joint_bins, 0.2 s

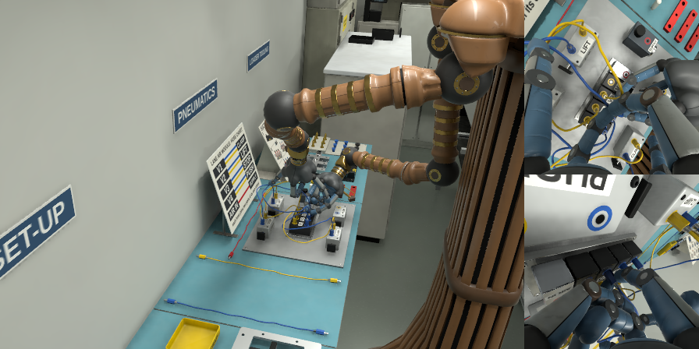R joints 29 -14 4 98 53 -88 -96, 479 -248 79, 42 67 -61, 33 52 79, 0, tips 0 29 136, 14 6 179, 0 -24 90, -13 4 179. L joints 2 75 -122 87 -108 36 -5, 529 -237 162, 0 -39 -92, -18 -91 38, 0, tips 0 7 163, 124 0 174, 1 -7 162, -116 0 177. Torso joints 655. Base. Camera 252 1447 1071, 22 -87 -44, -97 -26 2

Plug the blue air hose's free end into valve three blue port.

128 128 128 128 128 128 128 0 128 128 128 128 128 128 128 128 128 128 128 128 128 128 128 128 128 128 128 1 128 128 128 128 128 128 128 128 128 128 128 128 128 128 128 128
